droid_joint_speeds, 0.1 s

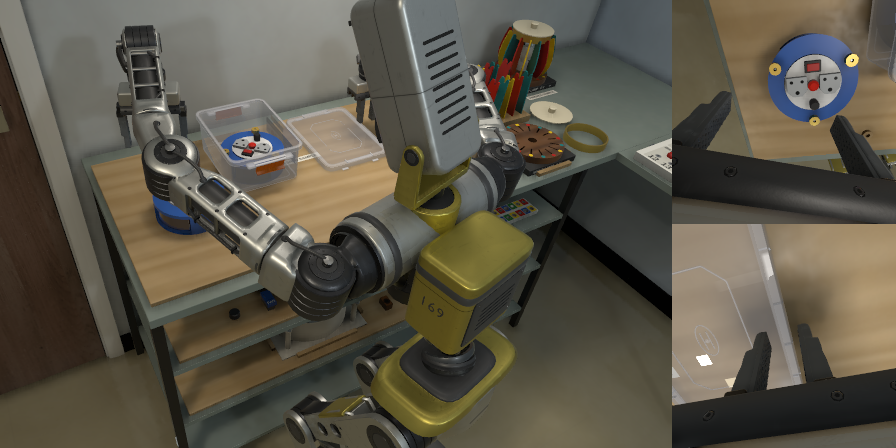R joints 96 44 -102 48 -82 87 16, 564 -419 883, 0 0 -100, -22 -98 0, 28. L joints 104 17 -84 42 91 -106 -7, 591 188 1032, 1 0 -100, -54 -84 -1, 100. Torso joints 332. Base. Camera -352 621 1705, 52 -54 -66, -68 -73 7

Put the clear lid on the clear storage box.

[-0.02, 0.00, 0.00, 0.00, 0.00, -0.02, 0.00, 0.74, 0.00, 0.00, 0.00, 0.00, 0.00, 0.00, 0.00, 0.09, 0.000, 0.000, 0.000, 0.00]
